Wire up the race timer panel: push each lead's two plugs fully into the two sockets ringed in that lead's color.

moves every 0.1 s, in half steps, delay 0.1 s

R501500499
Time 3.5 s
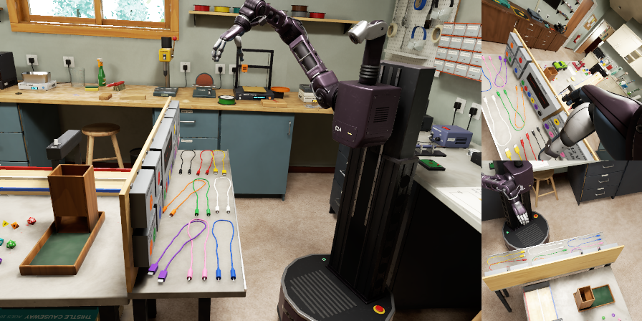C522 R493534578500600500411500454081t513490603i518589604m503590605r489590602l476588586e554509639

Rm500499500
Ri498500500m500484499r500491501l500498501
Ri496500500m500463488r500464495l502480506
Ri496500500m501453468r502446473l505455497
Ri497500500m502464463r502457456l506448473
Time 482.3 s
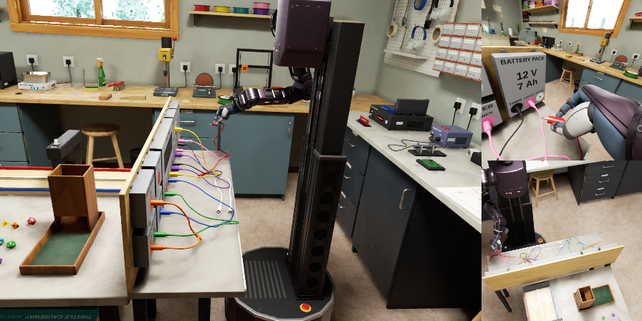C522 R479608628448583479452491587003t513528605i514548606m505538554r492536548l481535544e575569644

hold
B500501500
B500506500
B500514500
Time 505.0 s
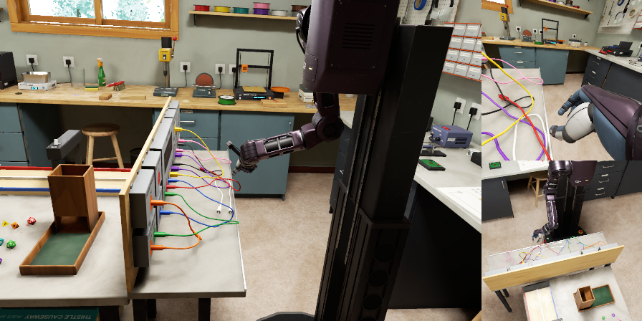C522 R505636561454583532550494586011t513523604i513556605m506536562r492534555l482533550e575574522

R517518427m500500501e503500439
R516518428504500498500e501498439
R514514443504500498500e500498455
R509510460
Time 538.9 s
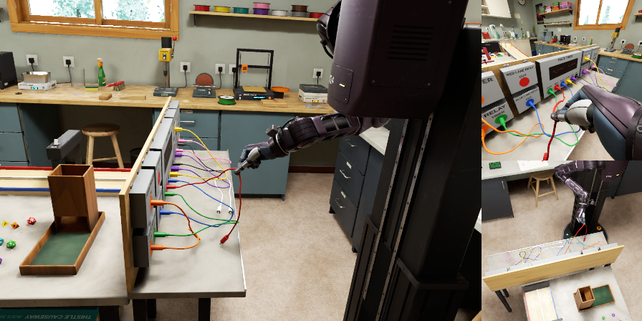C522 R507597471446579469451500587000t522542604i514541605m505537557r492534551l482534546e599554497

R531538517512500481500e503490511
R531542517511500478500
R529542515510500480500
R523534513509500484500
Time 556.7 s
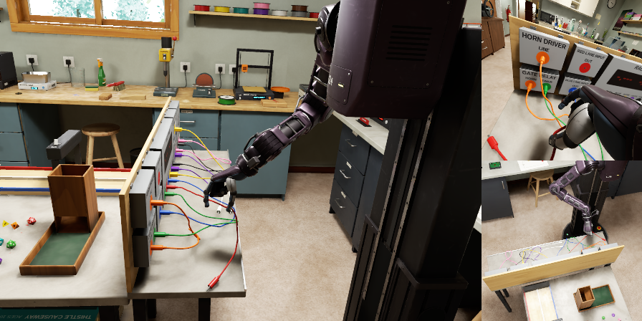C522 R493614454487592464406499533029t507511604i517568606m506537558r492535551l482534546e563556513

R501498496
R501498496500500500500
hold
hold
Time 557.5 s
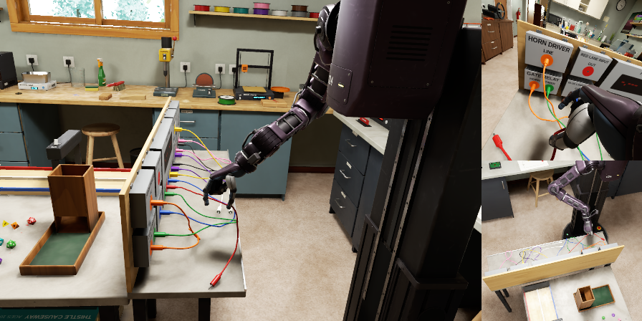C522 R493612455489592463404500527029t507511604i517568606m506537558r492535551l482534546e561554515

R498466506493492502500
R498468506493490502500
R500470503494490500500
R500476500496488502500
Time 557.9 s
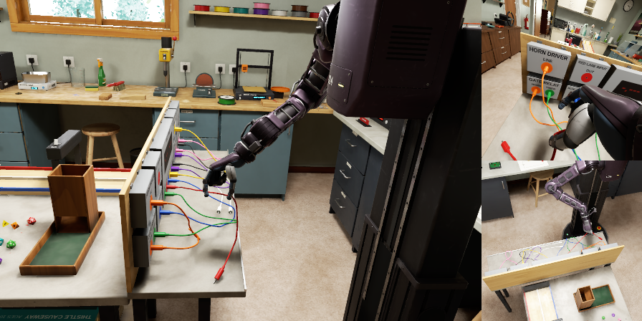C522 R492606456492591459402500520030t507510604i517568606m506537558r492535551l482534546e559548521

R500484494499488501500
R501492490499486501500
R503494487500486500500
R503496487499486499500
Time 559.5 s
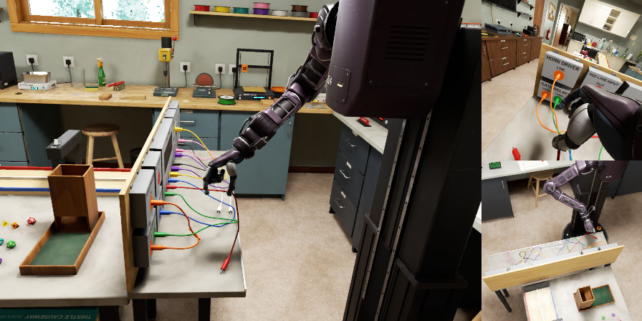C522 R493603454492592462400491500029t501511603i517568606m506537558r492535551l482534546e556544524

R508502491519522527500
R508502491519522527500
R509504492519522527500
R509502492519522527500
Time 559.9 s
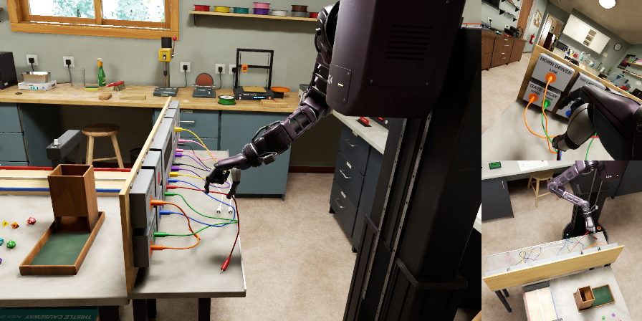C522 R493604454470593477405472511029t502511604i517568606m506537558r492535551l482534546e566553516

R509498492517524526500
R510494495516526525500
R511494497516526525500
R511492497514526526500e535526448
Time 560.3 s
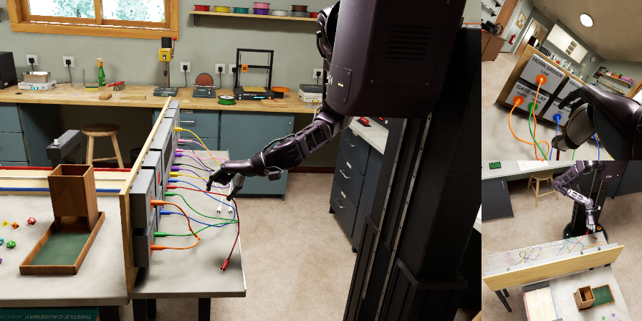C522 R493604455452588494413454520029t502510604i517568606m506537558r492535551l482534546e576560505

R511492497514524526500
R511492497514524526500
R511494494516526525500
R512494492516526525500
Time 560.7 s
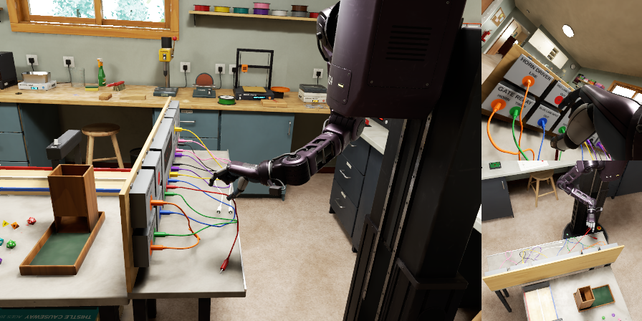C522 R494603456438578511427438527030t504510604i517568606m506537558r492535551l482534546e581565495

R512494492514526526500e520518438
R512492492513524525500e523516435
R511494491508516515500e518510452
hold
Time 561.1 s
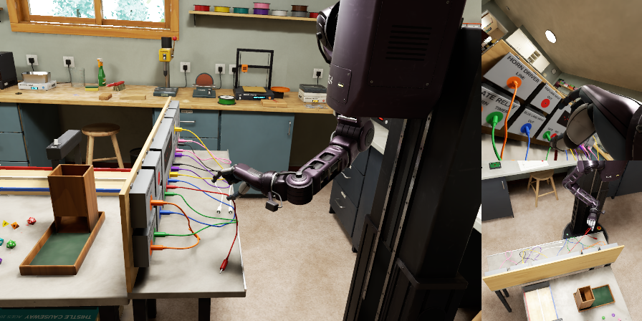C522 R495602456429565529443424531031t505509604i517568606m506537558r492535551l482534546e584569484

hold
hold
R505496491496496496500e517494496
R502496491491492489500e525490496
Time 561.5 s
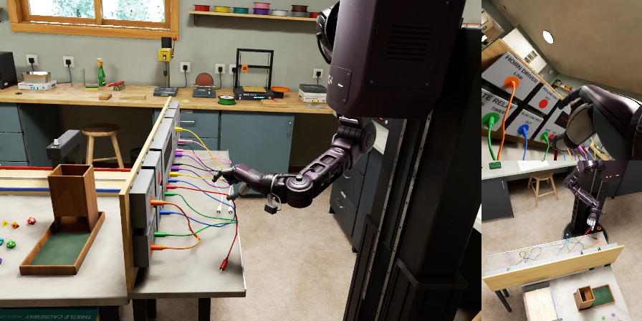C522 R495602456429564530444423531031t505509604i517568606m506537558r492535551l482534546e585569481

R501498493489488485500e523488504
R501496493488488487500
R501498493488488487500
R498498493488488484500
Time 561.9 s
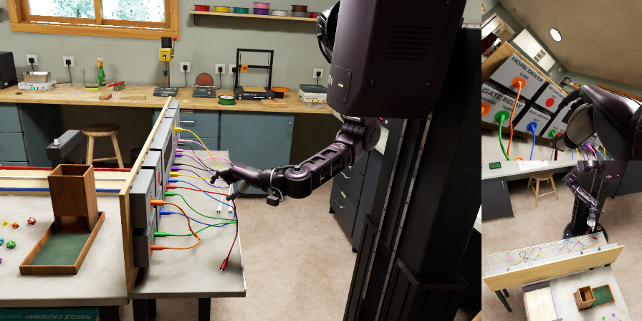C522 R494602456433571520435430530031t505509604i517568606m506537558r492535551l482534546e588568483

R498498493488488484500
R498496493489488485500
R498498493488488487500
R498498493488488487500
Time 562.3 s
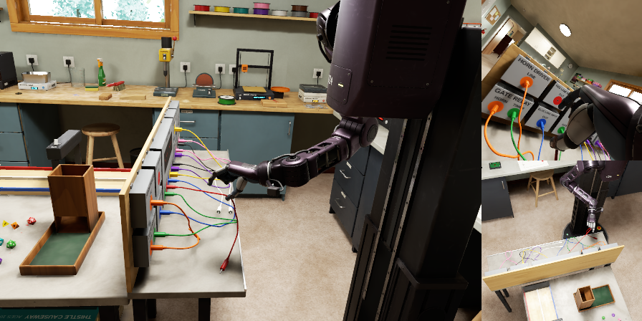C522 R493602455439579509426440529031t504509604i517568606m506537558r492535551l482534546e587566487

R498500493489488485500
R498498493489488485500
R497498492488490484500
R497498492488490484500
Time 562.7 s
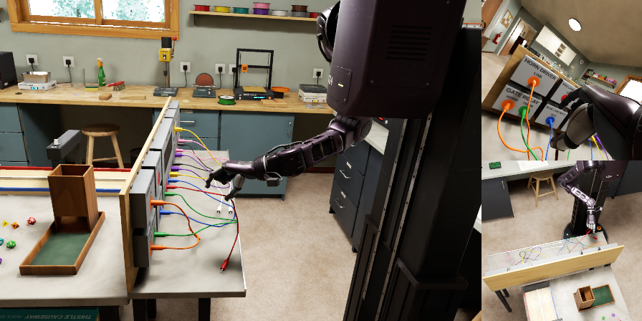C522 R492603455447585498418449526030t504510604i517568606m506537558r492535551l482534546e585564493

R498500493489488485500
R498500493489488485500
R498500493489488485500
R497498492488490487500
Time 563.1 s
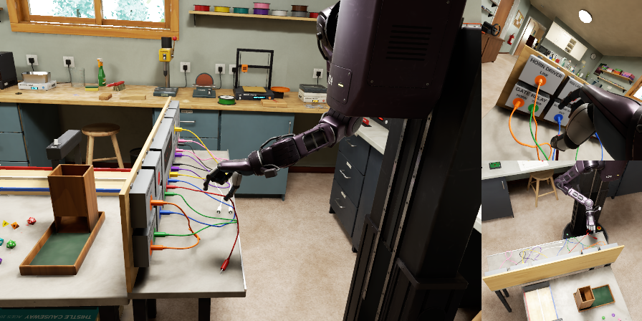C522 R491604454456589487411459521030t504510604i517568606m506537558r492535551l482534546e580562500

R497500492486488485500
R497500492488488484500
R498500493489488485500
R498500493489490485500
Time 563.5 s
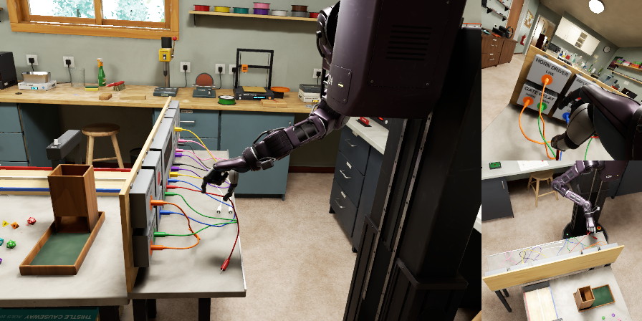C522 R491604453467592477406470516030t503510604i517568606m506537558r492535551l482534546e574559507

R498500493489490485500
R497500492489488485500
R498500490489488485500
R498500490488490484500
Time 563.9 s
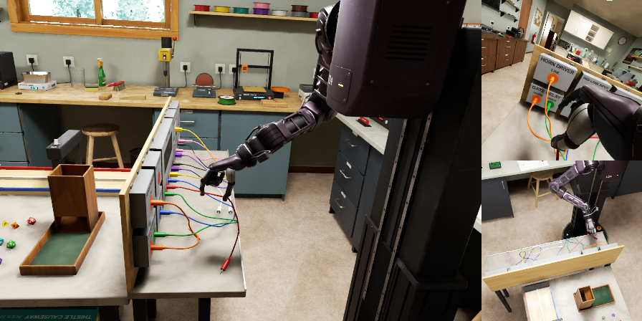C522 R490605452478592469402480509030t503510604i517568606m506537558r492535551l482534546e567556513

R497500492488490484500
R498500490488490487500
R502500489492492491500
R505498486495494493500
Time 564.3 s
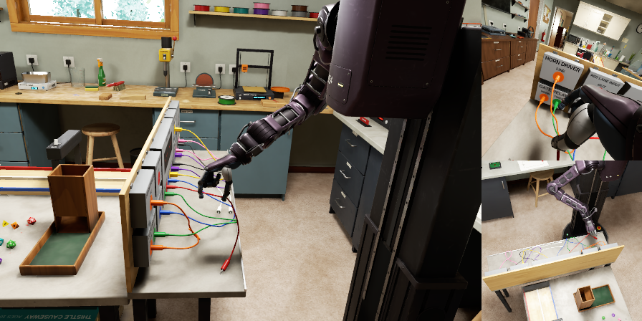C522 R489605451490591461401490502029t502510604i517568606m506537558r492535551l482534546e560552517

R506496484497496495500
R507494483497498495500
R509494481495498493500
R509494481495498493500
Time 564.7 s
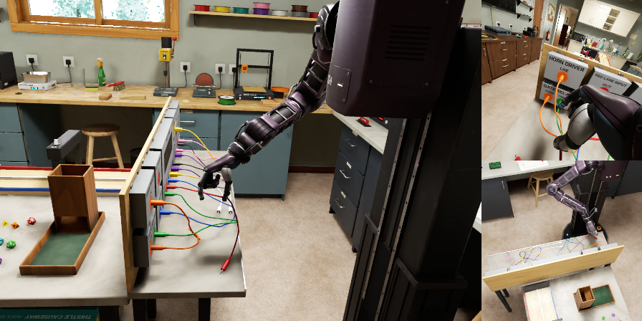C522 R490605450494591459400493499028t499512603i517568606m506537558r492535551l482534546e557550519

R510496480498498493500
R511494478498498493500
R511494478497498495500
R511492478497498495500
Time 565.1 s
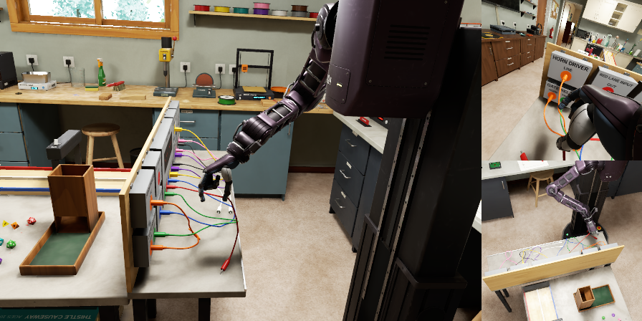C522 R491605448500591458400498496026t495513602i517568606m506537558r492535551l482534546e555550519

R513494479
R510494482497502497500
hold
R509494484
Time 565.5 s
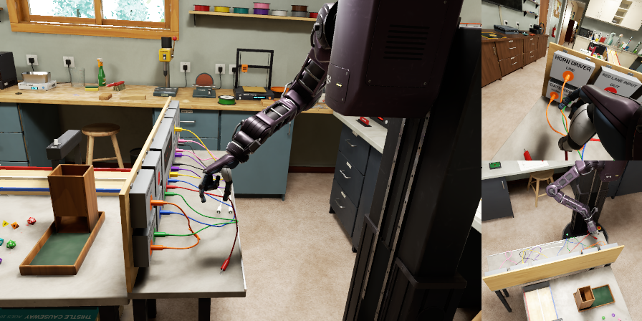C522 R491605448502590457400499494026t493514601i517568606m506537558r492535551l482534546e554549519

hold
R509498492498510496500
R510506506498522490500
R511512518496532486500e520504499
R510516525498536485500e520504499
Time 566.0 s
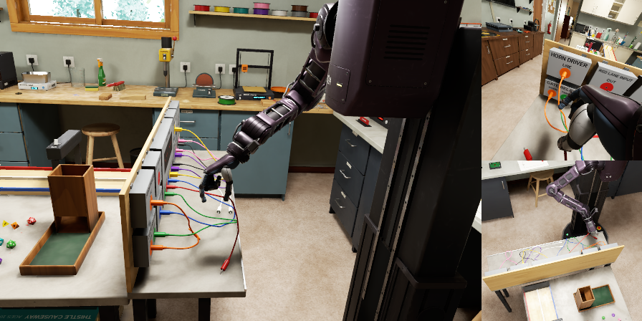C522 R492606450502590457400503502026t495514602i517568606m506537558r492535551l482534546e555549519

R507518528498536485500
R506518529498536485500
R506518532499536483500
R506518535499536483500
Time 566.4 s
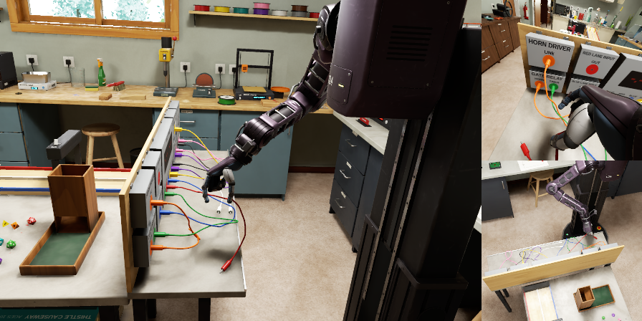C522 R493609455501589454404513524030t506510604i517568606m506537558r492535551l482534546e558550519

R505520537499536483500
R504520535498536485500
R503518530495532482500
R503514518489526479500
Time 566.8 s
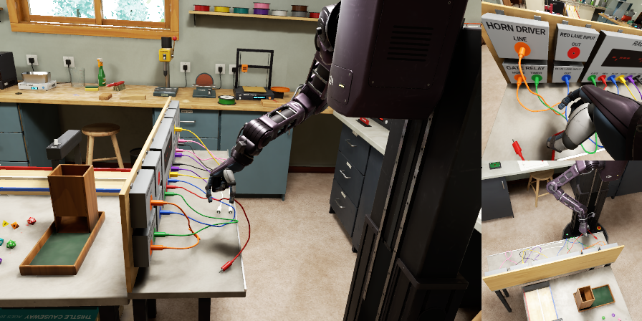C522 R494613463500588453414525546033t509507604i517568606m506537558r492535551l482534546e561551518

R502512510482520478500
R500512506477520477500
R502510504477520477500
R503510503477520477500
